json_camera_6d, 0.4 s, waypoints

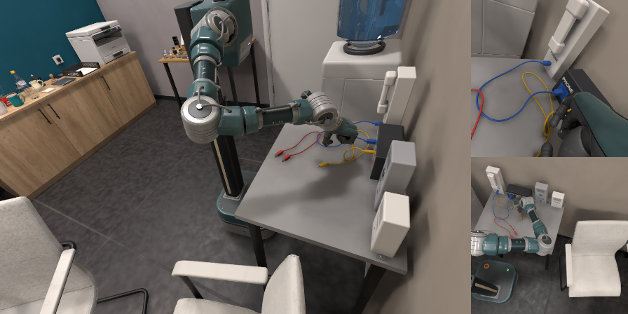R 346 -49 802, 11 64 76, 94 -31 12, 13, tips 17 27 107, 17 67 108, 6 43 74, -10 40 66, -22 39 60. Base. Camera 624, -17 -75 -64
{"arm": {"position": [0.346, -0.049, 0.802], "rotation": [-0.312, -0.707, 0.634, 0.943, -0.310, 0.119], "gripper": 0.013, "thumb": [0.017, 0.027, 0.107], "index": [0.017, 0.067, 0.108], "middle": [0.006, 0.043, 0.074], "ring": [-0.010, 0.040, 0.066], "little": [-0.022, 0.039, 0.060]}, "base": [0.000, 0.000, 0.000]}

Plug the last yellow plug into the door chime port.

{"arm": {"position": [0.337, -0.034, 0.809], "rotation": [-0.717, -0.485, 0.501, 0.695, -0.551, 0.462], "gripper": 0.013, "thumb": [0.016, 0.027, 0.106], "index": [0.017, 0.067, 0.108], "middle": [0.006, 0.043, 0.074], "ring": [-0.010, 0.040, 0.066], "little": [-0.021, 0.039, 0.060]}, "base": [0.000, 0.000, 0.000]}
